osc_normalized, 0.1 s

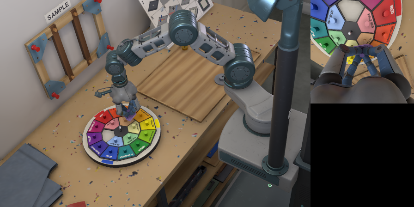R 567 193 92, -1 -1 -100, 13 -99 1, 9, tips 0 -15 156, 15 0 156, 0 13 156, -14 0 156. Base. Camera -376 1017 1388, 48 -50 -72, -80 -58 -13

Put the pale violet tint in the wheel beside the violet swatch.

[0.059, 0.146, -0.004, -0.002, -0.002, -0.085, 1.00, 0.000, 0.000, 0.000, 0.000, 0.000, 0.000, 0.000, 0.000, 0.000, 0.000, 0.000, 0.000, 0.000, 0.000, 0.000]
